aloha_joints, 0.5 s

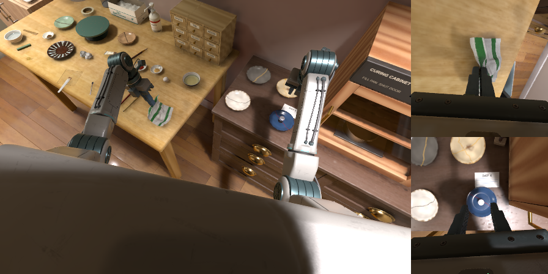R joints 26 -6 91 -12 -98 15, 668 -218 925, 33 -10 -94, -29 -96 0, 38. L joints 27 20 63 39 -99 -18, 606 364 790, -8 -37 -92, -18 -91 38, 2. Torso joints 829. Camera 117 14 1520, 45 10 -89, 21 -98 0
[0.474, 0.346, 1.100, 0.674, -1.727, -0.314, 0.02, 0.460, -0.101, 1.596, -0.205, -1.718, 0.262, 0.34, 0.829]

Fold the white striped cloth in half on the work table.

[0.695, 0.417, 0.513, 0.792, -1.585, -0.634, 0.00, 0.460, -0.101, 1.597, -0.204, -1.718, 0.262, 0.34, 0.829]
